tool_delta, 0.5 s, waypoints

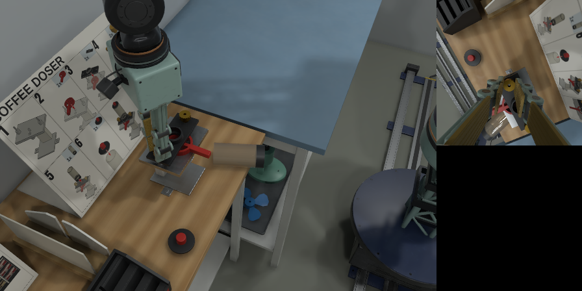R -125 653 546, 0 100 0, -53 0 85, 24. Camera 1629, 0 77 64, 100 0 0

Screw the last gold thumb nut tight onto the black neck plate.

R500500500500500501510
